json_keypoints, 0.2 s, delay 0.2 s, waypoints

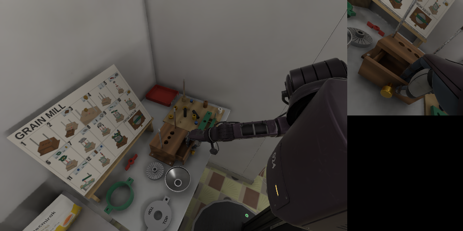R 334 -243 51, 23 7 -97, 95 -23 20, 12, tips 12 26 106, 17 51 107, 5 51 106, -9 34 55, -18 33 50. Base. Camera 262 182 742, 22 -63 -74, -96 -29 -4
{"arm": {"points": [307.0, -250.8, 167.9, 318.6, -239.2, 48.0, 349.4, -246.6, 54.6], "thumb": [12.4, 25.9, 105.6], "index": [17.4, 50.9, 106.6], "middle": [5.1, 50.9, 105.8], "ring": [-8.5, 33.8, 55.5], "little": [-18.0, 32.7, 50.2]}, "base": [0.0, 0.0, 0.000]}

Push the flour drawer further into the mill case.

{"arm": {"points": [304.0, -250.8, 191.3, 310.5, -237.5, 70.3, 350.7, -246.8, 78.8], "thumb": [12.2, 21.2, 104.9], "index": [19.0, 56.9, 105.0], "middle": [5.5, 55.8, 106.1], "little": [-18.1, 33.0, 50.3]}, "base": [-0.5, -0.2, 0.000]}
